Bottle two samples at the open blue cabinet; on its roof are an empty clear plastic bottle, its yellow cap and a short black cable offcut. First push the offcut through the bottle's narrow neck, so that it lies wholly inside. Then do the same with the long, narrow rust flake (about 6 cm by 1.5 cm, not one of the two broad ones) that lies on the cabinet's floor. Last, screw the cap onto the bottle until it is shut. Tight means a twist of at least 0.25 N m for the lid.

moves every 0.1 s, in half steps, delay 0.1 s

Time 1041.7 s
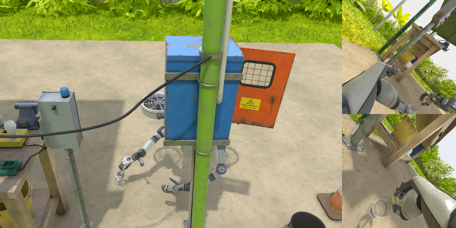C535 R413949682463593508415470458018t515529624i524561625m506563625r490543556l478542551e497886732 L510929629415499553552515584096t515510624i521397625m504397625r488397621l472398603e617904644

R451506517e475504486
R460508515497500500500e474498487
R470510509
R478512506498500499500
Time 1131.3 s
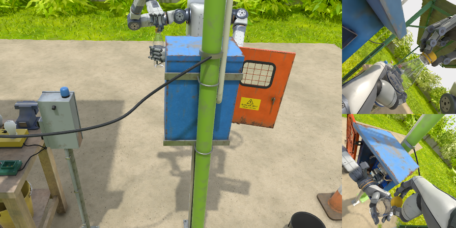C535 R492622623500600499527499404022t515525624i524561625m505563625r490542556l478542551e454627674 L484649627415496553552510584019t516477623i521437624m503451624r488443621l473412609e603662632

Rt503530489i497487495m501485493
Rt502527491i497488496m501486494
Rt502523493i498490497m499488495
R500500500501504498500
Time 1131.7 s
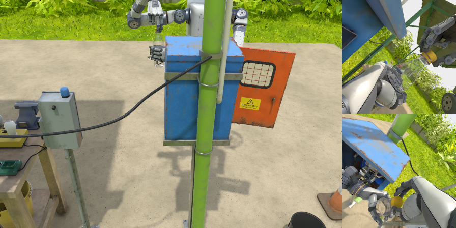C535 R492622623500600499517499402023t515525624i524561625m506564625r490543556l478542551e454626674 L484649627415496553552510585019t516477623i521437624m503451624r488443621l473412609e603662632

R500500500501530498500
R501500498503554500500
R501500498500540500500
R500500500500514500500t505525492i497489496m500486494
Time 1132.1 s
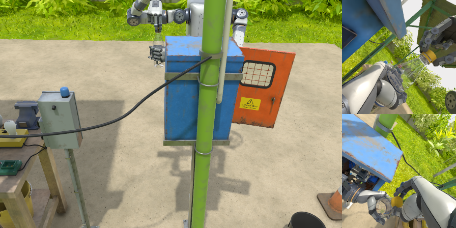C535 R492622623500600499491499400023t512525624i525560625m505564625r490543556l478542551e454621675 L484649627415496553553510584019t516477623i521437624m503451624r488443621l473412609e603662632

Rt507528490i497488495m500484493
Rt508532489i497486495m500482492
R500500500500504500500t509533487i497485494m500482491
R500500500500520500500i497486494
